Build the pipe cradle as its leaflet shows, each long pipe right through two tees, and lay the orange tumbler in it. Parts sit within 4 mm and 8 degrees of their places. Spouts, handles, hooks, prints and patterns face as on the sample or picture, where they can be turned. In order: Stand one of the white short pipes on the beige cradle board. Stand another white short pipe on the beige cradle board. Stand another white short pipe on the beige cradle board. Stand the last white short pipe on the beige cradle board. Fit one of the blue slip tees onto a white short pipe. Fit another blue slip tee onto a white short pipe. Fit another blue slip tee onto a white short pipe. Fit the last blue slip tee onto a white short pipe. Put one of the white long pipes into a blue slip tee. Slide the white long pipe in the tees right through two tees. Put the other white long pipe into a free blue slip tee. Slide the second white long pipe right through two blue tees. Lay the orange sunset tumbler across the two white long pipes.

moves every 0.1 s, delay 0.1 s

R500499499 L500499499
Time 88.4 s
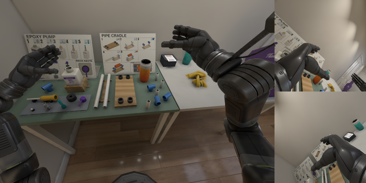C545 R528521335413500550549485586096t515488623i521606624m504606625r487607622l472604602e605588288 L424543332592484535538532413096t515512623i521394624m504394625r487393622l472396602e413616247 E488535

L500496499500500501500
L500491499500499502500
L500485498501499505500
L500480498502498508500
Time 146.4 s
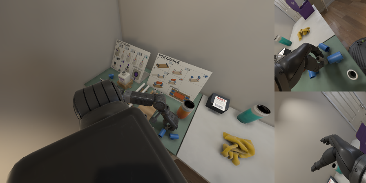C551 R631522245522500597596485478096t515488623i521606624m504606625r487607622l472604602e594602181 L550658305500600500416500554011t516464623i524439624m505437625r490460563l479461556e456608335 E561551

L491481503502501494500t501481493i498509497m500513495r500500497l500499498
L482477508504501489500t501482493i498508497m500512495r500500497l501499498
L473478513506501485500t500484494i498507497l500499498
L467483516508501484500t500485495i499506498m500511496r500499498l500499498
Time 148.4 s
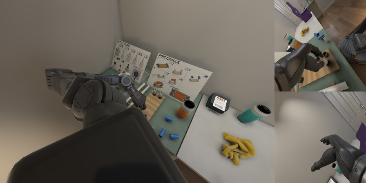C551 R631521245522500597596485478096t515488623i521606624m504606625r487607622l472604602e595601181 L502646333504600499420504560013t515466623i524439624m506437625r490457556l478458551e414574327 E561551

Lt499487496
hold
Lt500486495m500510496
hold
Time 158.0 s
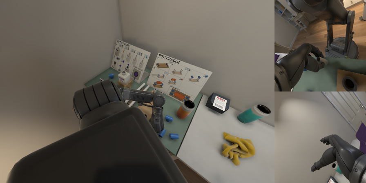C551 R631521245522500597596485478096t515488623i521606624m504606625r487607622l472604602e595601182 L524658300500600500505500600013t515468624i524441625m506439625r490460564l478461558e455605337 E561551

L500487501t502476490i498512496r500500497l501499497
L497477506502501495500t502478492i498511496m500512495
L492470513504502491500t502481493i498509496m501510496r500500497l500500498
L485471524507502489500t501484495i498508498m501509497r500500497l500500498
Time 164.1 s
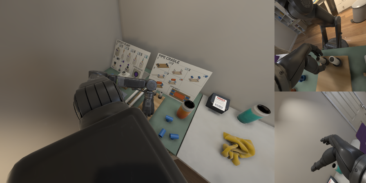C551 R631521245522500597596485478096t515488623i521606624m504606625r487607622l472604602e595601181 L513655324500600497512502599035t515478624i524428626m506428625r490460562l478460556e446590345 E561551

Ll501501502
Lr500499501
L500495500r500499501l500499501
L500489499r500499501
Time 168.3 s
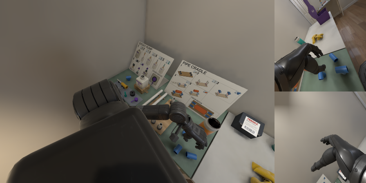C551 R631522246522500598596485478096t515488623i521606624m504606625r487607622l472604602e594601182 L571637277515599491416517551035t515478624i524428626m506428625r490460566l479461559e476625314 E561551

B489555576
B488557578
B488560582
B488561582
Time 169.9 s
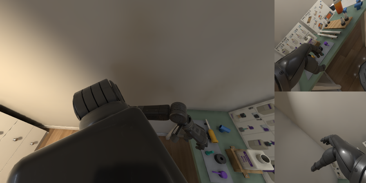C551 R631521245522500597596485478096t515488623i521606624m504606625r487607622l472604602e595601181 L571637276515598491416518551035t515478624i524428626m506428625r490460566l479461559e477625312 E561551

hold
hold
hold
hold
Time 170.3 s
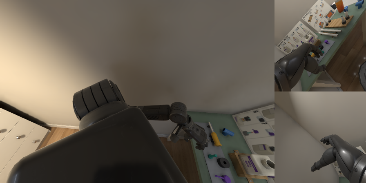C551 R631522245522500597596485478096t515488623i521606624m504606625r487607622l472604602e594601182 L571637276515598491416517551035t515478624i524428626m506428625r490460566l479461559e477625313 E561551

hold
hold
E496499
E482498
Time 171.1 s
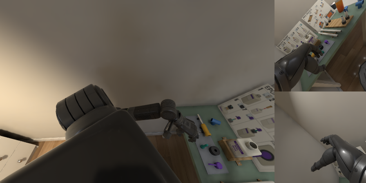C550 R626522269504500600599485496096t515488623i521606624m504606625r487607622l472604602e602602200 L561637289516598494408517535035t515478624i524428626m506428625r490460566l479461559e462625307 E551550

E358490
E341489
E330488
E324488
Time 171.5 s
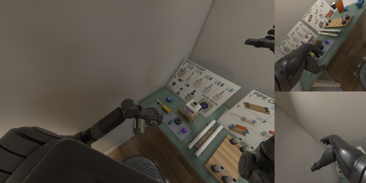C547 R572523340439500579578485560096t515488623i521606624m504606625r487607622l472604602e597603271 L509638313516598506407517468035t515478624i524428626m506428625r490460566l479461559e421626264 E511547

E325488
E330488
E343489
E361490
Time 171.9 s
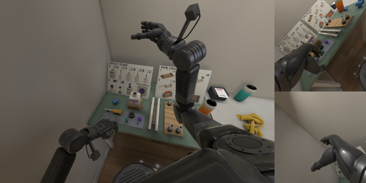C545 R479524359402500518518485597096t515488623i521606624m504606625r487607622l472604602e544604325 L451639297508598515453517414035t515478624i524428626m506428625r490460566l479461559e418627201 E469544

E383492
E408493
E437495
hold
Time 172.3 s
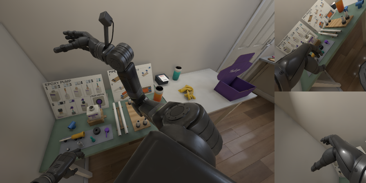C543 R426525337403500474475485596096t515488623i521606624m504606625r487607622l472604602e499604334 L426640269501598517494517402035t515478624i524428626m506428625r490460566l479461559e437628169 E444543

hold
hold
hold
hold
hold
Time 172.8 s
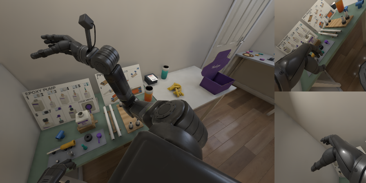C542 R420525333405500469470485594096t515488623i521606624m504606625r487607622l472604602e493605334 L424640265500598517499517402035t515478624i524428626m506428625r490460566l479461559e441628165 E441542

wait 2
Ri501500500r500495501
Rm501500500r500472499l501485506
Ri502500500m502500500r501440477l505454502
Rr502443452l507438477
Rr506470449l506456454
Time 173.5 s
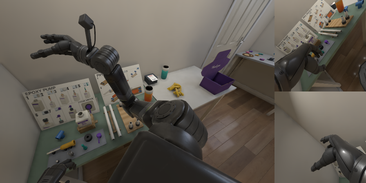C542 R420525333405500469470485594096t515488623i523605624m506606625r489546597l474555602e493605334 L424640265500598517499517402035t515478624i524428626m506428625r490460566l479461559e441628165 E441542

Rr502494471l504484459
Rr500500490
Rr500500497l501500495
R500497499t500504501i500493501m500496500l501501498
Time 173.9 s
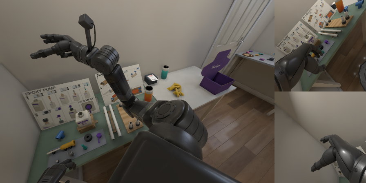C542 R420525333405500469470485594096t515488623i523606624m506606625r490540567l478538561e493605334 L424640265500598517499517402035t515478624i524428626m506428625r490460566l479461559e441628165 E441542

R499493500502500498500t500510501i500487501m500490500
R498489500505500496500t500511501i500486500m500488500
R496488498508500493500t500513500i501489500m500488500
R495489497510501490500t500512500i501488500m500488500
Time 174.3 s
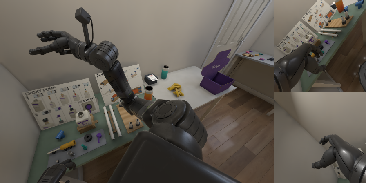C542 R419522333405507470469481593076t515501624i523589625m506593625r490540566l479539560e492599338 L424640265500598517499517402035t515478624i524428626m506428625r490460566l479461559e441628165 E441542

R493493496512501487500t500512500i500487500m501488500
R491499496514500485500t500513500i500488500m501488500
R489505496514500485500t500511500i500495500m500489500
R487510496515500485500t500503500i500497500m500495500
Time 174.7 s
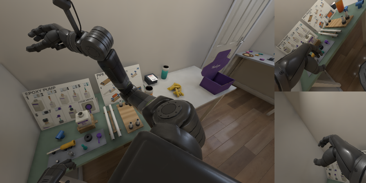C542 R416522332408530473465471589045t515516624i524575625m507578625r491540566l479539560e491588344 L424640265500598517499517402035t515478624i524428626m506428625r490460566l479461559e441628165 E441542

R486514495515499485500t500502500m500496500
R485517494515499485500i500498500
R483521494514498485500t500510498i499494499m500495498r500500498l500500498
R482525494514497486500t500502500i500501500m500499500r499500500l500499500
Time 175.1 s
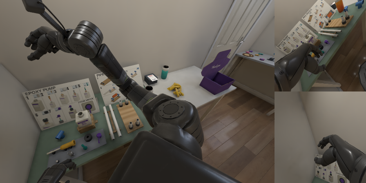C542 R410530331417553481457462582038t515520624i524572625m507573625r491540566l479539559e490583347 L424640265500598517499517402035t515478624i524428626m506428625r490460566l479461559e441628165 E441542

R481530494515496486500i500502500m500501500
R479536493515496487500m500502501r500500501l500500501
R476542493515495487500
R475548492514493488500e505510498
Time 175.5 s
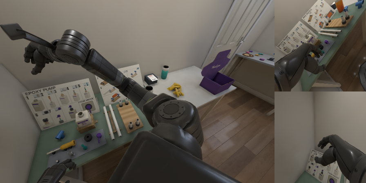C542 R402545329430570489444455570039t515520624i524574625m507574625r490540566l479539560e490584346 L424640265500598517499517402035t515478624i524428626m506428625r490460566l479461559e441628165 E441542

R475550492512492489500e505511497
R475552493511492490500e504513495
R476552493509492491500e502514494
R477553493508492491500
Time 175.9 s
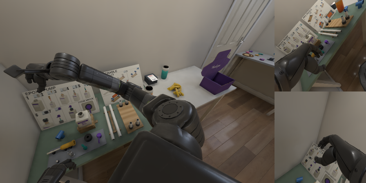C542 R392566326442581494431454556039t515520624i524574625m507574625r490540566l479539560e492588345 L424640265500598517499517402035t515478624i524428626m506428625r490460566l479461559e441628165 E441542

R478553493507491492500
R478552494506491492500
R478554494506491491500
R479554494505491491500
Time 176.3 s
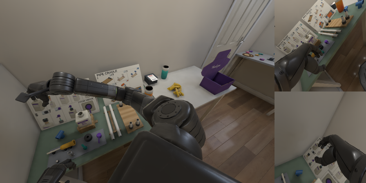C542 R383588324453588495419459542039t515520624i524574625m507574625r490540566l479539560e491593341 L424640265500598517499517402035t515478624i524428626m506428625r490460566l479461559e441628166 E441542

R480554494505491490500
R481554495504491489500e490503492
R481555495504491488500e486500491
R482554496504492488500
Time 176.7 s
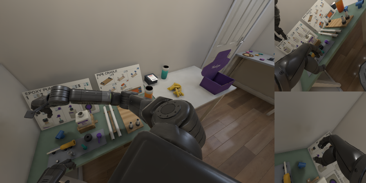C542 R376611322467594495409470529039t515520624i524574625m507574625r490540566l479539560e487595338 L424640265500598517499517402035t515478624i524428626m506428625r490460566l479461559e441628166 E441542

R483556495504492487500
R484556495503492487500
R485556496503492486500
R488554497503492487500
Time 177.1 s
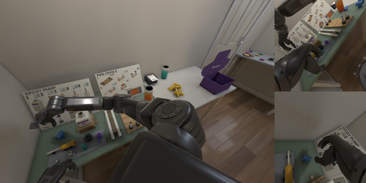C542 R370634321486599497402487517039t515520624i524574625m507574625r490540566l479539560e478595331 L424640265500599517499517402035t515478624i524428626m506428625r490460566l479461559e441628166 E441542

R492547498503493489500
R496538498502495492500
R498526499502497495500
R500514500
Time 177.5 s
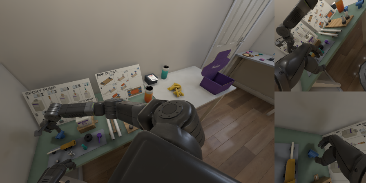C542 R368651320499600500400499509039t515520624i524574625m507574625r490540566l479539560e471595323 L424640265500598517499517402035t515478624i524428626m506428625r490460566l479461559e441628166 E441542

R501505500501500499500
hold
R501499500500500500500
hold
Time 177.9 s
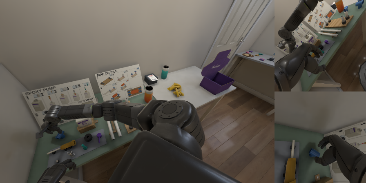C542 R368652320500600500400500509039t515520624i524574625m507574625r490540566l479539560e470595322 L424640265500598517499517402035t515478624i524428626m506428625r490460566l479461559e441628166 E441542

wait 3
R501498499
hold
R501498499
R501498500
hold
hold
R500501500
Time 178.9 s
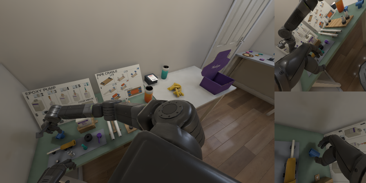C542 R368652320500600500400500509039t515520624i524574625m507574625r490540566l479539560e470595322 L424640265500598517499517402035t515478624i524428626m506428625r490460566l479461559e441628166 E441542

R499505501
R499512501
R498518502
R499521501
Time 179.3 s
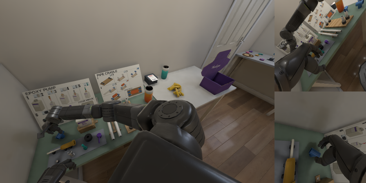C542 R367657321500600500400500509039t515520624i524574625m507574625r490540566l479539560e469596320 L424640265500598517499517402035t515478624i524428626m506428625r490460566l479461559e441628166 E441542

R500519500
R501514500500501500500
R501508500
R501502500500500500500
